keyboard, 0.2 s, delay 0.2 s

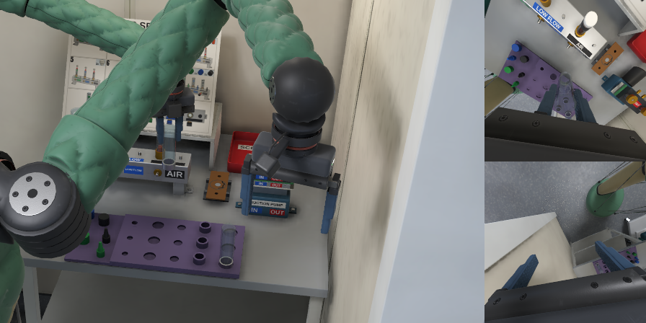R 114 707 959, 0 100 0, -96 0 28, 110. L -109 1034 1697, 0 100 0, 94 0 35, 33. Base. Camera 1272, 4 54 84, 100 -7 0

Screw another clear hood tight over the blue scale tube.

L> a31 r22 w29 q9 x5
